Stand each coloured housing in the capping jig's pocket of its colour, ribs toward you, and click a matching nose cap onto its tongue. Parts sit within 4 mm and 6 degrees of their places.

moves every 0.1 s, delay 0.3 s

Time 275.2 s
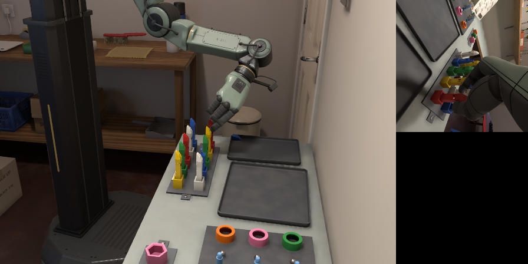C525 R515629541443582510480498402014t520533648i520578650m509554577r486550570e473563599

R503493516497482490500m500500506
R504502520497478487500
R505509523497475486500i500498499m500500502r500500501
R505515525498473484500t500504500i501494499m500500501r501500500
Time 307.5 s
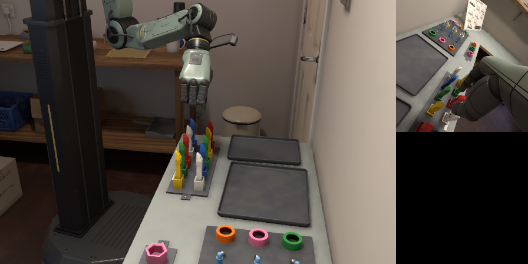C525 R501610523500600500485500401024t519526649i520585650m508552589r487549580e438576608

R469489476
R477492482
R485495488
R493497495
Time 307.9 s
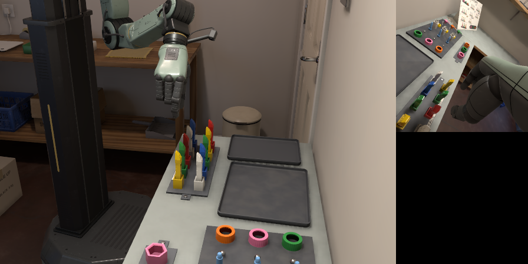C525 R486604511501600500485500401027t519524648i519588650m508552589r487549580e436576605

R498499499
hold
hold
hold
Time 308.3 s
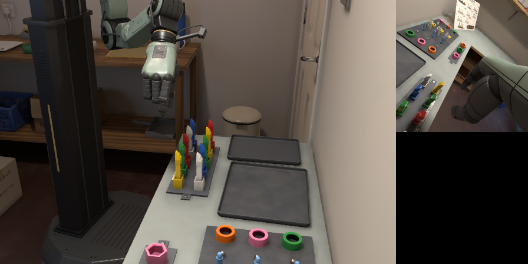C525 R482602508500600500485500401027t519524648i519588650m508552589r487549580e436575604

hold
hold
hold
hold
